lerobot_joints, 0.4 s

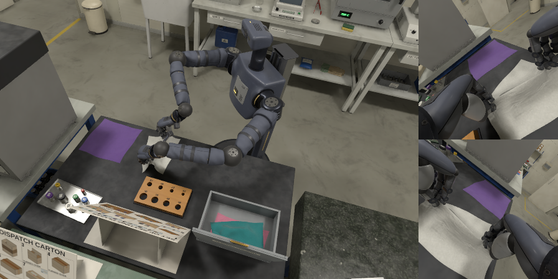R joints 99 6 -108 91 -119 86 -56, 571 25 864, 9 8 -99, 85 -53 4, 0, tips 15 42 121, 22 50 126, 5 52 122, -12 45 119, -28 49 109. L joints 78 32 -75 63 97 -58 -22, 683 139 863, -6 -11 -99, -67 74 -4, 0, tips 17 -32 123, 21 -47 124, 4 -46 124, -12 -47 122, -28 -49 109. Torso joints 594. Base. Camera 776 966 2005, -29 -56 -77, -92 39 6
{"right_j1.pos": 99.2, "right_j2.pos": 6.1, "right_j3.pos": -108.3, "right_j4.pos": 91.2, "right_j5.pos": -118.7, "right_j6.pos": 86.1, "right_j7.pos": -56.4, "right_grip.pos": 0, "right_thumb_x.pos": 14.7, "right_thumb_y.pos": 41.6, "right_thumb_z.pos": 121.1, "right_index_x.pos": 21.7, "right_index_y.pos": 50.2, "right_index_z.pos": 125.6, "right_middle_x.pos": 4.7, "right_middle_y.pos": 52.3, "right_middle_z.pos": 121.8, "right_ring_x.pos": -11.9, "right_ring_y.pos": 44.8, "right_ring_z.pos": 118.7, "right_little_x.pos": -27.8, "right_little_y.pos": 49.4, "right_little_z.pos": 109.2, "left_j1.pos": 78.2, "left_j2.pos": 31.6, "left_j3.pos": -75.1, "left_j4.pos": 62.5, "left_j5.pos": 97.0, "left_j6.pos": -58.1, "left_j7.pos": -21.5, "left_grip.pos": 0, "left_thumb_x.pos": 17.0, "left_thumb_y.pos": -32.3, "left_thumb_z.pos": 123.4, "left_index_x.pos": 20.8, "left_index_y.pos": -46.8, "left_index_z.pos": 124.5, "left_middle_x.pos": 3.7, "left_middle_y.pos": -45.8, "left_middle_z.pos": 124.5, "left_ring_x.pos": -12.3, "left_ring_y.pos": -46.7, "left_ring_z.pos": 121.7, "left_little_x.pos": -27.9, "left_little_y.pos": -49.2, "left_little_z.pos": 109.0, "t1.pos": 593.9, "forward.pos": 0.0, "left.pos": 0.0, "turn_left.pos": 0.0}

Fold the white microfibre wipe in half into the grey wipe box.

{"right_j1.pos": 99.4, "right_j2.pos": 6.1, "right_j3.pos": -108.2, "right_j4.pos": 91.4, "right_j5.pos": -118.6, "right_j6.pos": 86.3, "right_j7.pos": -56.4, "right_grip.pos": 0, "right_thumb_x.pos": 20.9, "right_thumb_y.pos": 74.4, "right_thumb_z.pos": 101.3, "right_index_x.pos": 17.6, "right_index_y.pos": 22.6, "right_index_z.pos": 110.4, "right_middle_x.pos": 4.1, "right_middle_y.pos": 49.1, "right_middle_z.pos": 120.4, "right_ring_x.pos": -11.9, "right_ring_y.pos": 44.6, "right_ring_z.pos": 118.6, "right_little_x.pos": -27.7, "right_little_y.pos": 49.3, "right_little_z.pos": 109.2, "left_j1.pos": 78.3, "left_j2.pos": 31.6, "left_j3.pos": -75.0, "left_j4.pos": 62.5, "left_j5.pos": 97.0, "left_j6.pos": -58.3, "left_j7.pos": -21.4, "left_grip.pos": 0, "left_thumb_x.pos": 21.0, "left_thumb_y.pos": -74.0, "left_thumb_z.pos": 101.3, "left_index_x.pos": 18.1, "left_index_y.pos": -23.9, "left_index_z.pos": 111.6, "left_middle_x.pos": 5.6, "left_middle_y.pos": -34.5, "left_middle_z.pos": 117.6, "left_ring_x.pos": -12.0, "left_ring_y.pos": -47.0, "left_ring_z.pos": 121.5, "left_little_x.pos": -27.9, "left_little_y.pos": -49.2, "left_little_z.pos": 109.0, "t1.pos": 593.9, "forward.pos": 0.0, "left.pos": 0.0, "turn_left.pos": 0.0}
